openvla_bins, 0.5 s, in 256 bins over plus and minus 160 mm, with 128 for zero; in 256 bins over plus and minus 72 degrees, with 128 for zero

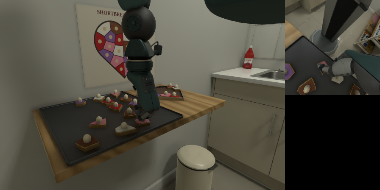R -13 58 463, -34 62 71, 47 76 -45, 0, tips 55 36 119, 20 44 118, 5 40 64. Base. Camera 234, -1 -96 -30

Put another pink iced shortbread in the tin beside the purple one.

128 143 133 128 128 128 0 128 129 128 128 128 128 128 128 128 128 128 128
